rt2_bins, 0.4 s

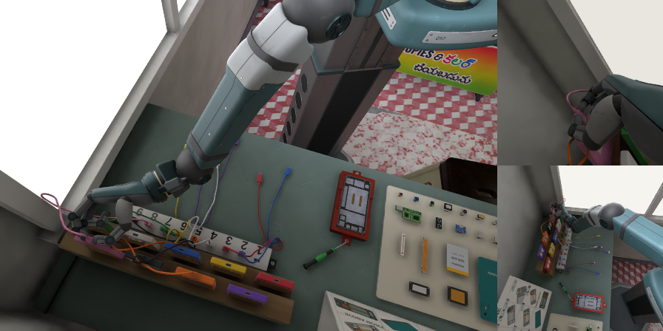R 392 -718 1022, 84 -51 -18, -49 -86 13, 1, tips 18 35 106, 19 57 109, 7 45 63. Base. Camera 558 -503 1599, -43 15 -89, 18 98 7

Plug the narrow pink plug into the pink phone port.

0 128 128 128 128 128 128 255 129 131 126 129 126 127 128 128 128 128 128 128
